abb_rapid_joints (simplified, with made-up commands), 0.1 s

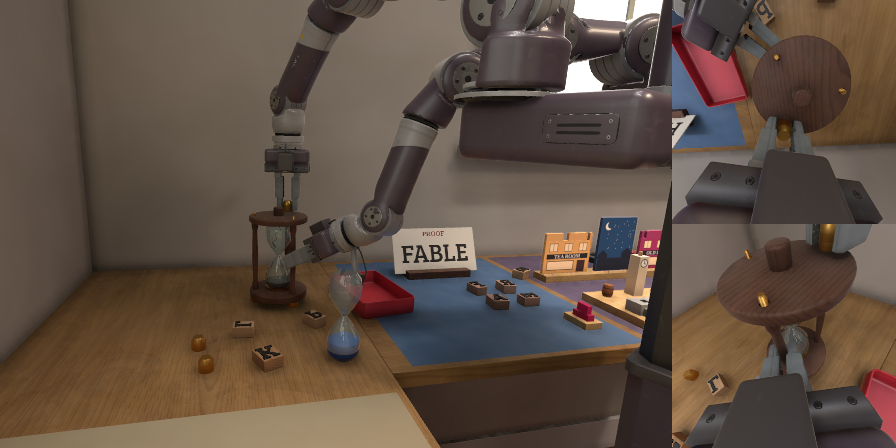R joints -56 88 15 58 41 -44 -14, 476 249 106, 79 36 -50, 41 -91 0, 12. L joints 3 56 22 61 0 41 138, 558 215 209, 0 0 -100, 63 78 0, 23. Torso joints 902. Base. Camera -255 704 365, 77 -60 -21, -61 -79 3
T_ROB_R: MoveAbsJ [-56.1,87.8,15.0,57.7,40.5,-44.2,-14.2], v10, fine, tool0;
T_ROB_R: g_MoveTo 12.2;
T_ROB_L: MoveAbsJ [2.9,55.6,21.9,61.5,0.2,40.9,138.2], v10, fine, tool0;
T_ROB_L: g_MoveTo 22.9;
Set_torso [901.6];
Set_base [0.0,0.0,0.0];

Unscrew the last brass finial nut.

T_ROB_R: MoveAbsJ [-56.1,88.0,14.9,57.5,40.5,-43.9,-14.2], v30, fine, tool0;
T_ROB_R: g_MoveTo 0.0;
T_ROB_L: MoveAbsJ [2.9,55.4,22.1,61.6,0.2,40.7,163.2], v10, fine, tool0;
T_ROB_L: g_MoveTo 0.0;
Set_base [-0.2,0.0,0.0];
